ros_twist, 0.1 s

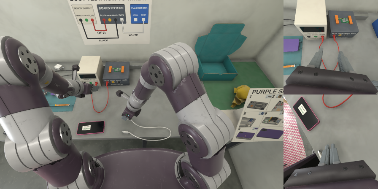R 341 71 60, 1 40 -92, 91 -38 -16, 6. L 481 246 151, 62 -16 -77, -26 -97 0, 50. Base. Head -3 54. Camera 14 -2 719, 58 -3 -81, -5 -100 0

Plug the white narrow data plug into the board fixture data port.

right_twist: {linear: {x: 0.122, y: -0.068, z: 0.057}, angular: {x: 0.32, y: 0.45, z: -1.00}}
right_gripper: {position: 0.000}
left_twist: {linear: {x: -0.018, y: -0.089, z: 0.009}, angular: {x: -0.35, y: 0.06, z: 0.13}}
left_gripper: {position: 0.051}
cmd_vel: {linear: {x: 0.000, y: 0.000}, angular: {z: 0.00}}
head: {pan: 0.00, tilt: 0.00}
